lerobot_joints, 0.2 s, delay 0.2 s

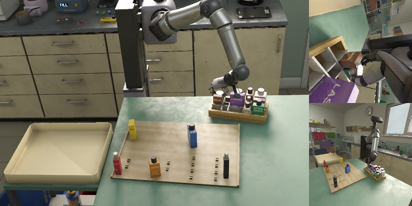R joints 126 20 -31 93 16 -79 136, 328 -333 70, 8 42 -90, -97 24 2, 30, tips 13 18 104, 20 60 106, 5 60 105, -8 35 51. Torso joints 815. Base. Camera 268 -1876 1102, -13 81 -57, 99 10 -8
{"j1.pos": 126.0, "j2.pos": 20.4, "j3.pos": -31.1, "j4.pos": 92.5, "j5.pos": 16.4, "j6.pos": -78.9, "j7.pos": 135.7, "grip.pos": 37, "thumb_x.pos": 13.0, "thumb_y.pos": 17.7, "thumb_z.pos": 104.3, "index_x.pos": 20.1, "index_y.pos": 59.8, "index_z.pos": 105.6, "middle_x.pos": 5.4, "middle_y.pos": 60.0, "middle_z.pos": 105.3, "ring_x.pos": -8.2, "ring_y.pos": 34.5, "ring_z.pos": 51.3, "t1.pos": 815.1, "forward.pos": 0.0, "left.pos": 0.0, "turn_left.pos": 0.0}

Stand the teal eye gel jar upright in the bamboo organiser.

{"j1.pos": 125.4, "j2.pos": 20.6, "j3.pos": -30.9, "j4.pos": 92.2, "j5.pos": 16.5, "j6.pos": -78.6, "j7.pos": 135.6, "grip.pos": 39, "thumb_x.pos": 12.4, "thumb_y.pos": 16.6, "thumb_z.pos": 104.2, "index_x.pos": 20.1, "index_y.pos": 61.7, "index_z.pos": 105.5, "middle_x.pos": 5.4, "middle_y.pos": 61.9, "middle_z.pos": 105.2, "ring_x.pos": -8.2, "ring_y.pos": 34.6, "ring_z.pos": 51.3, "t1.pos": 815.2, "forward.pos": 0.2, "left.pos": 0.2, "turn_left.pos": 0.0}
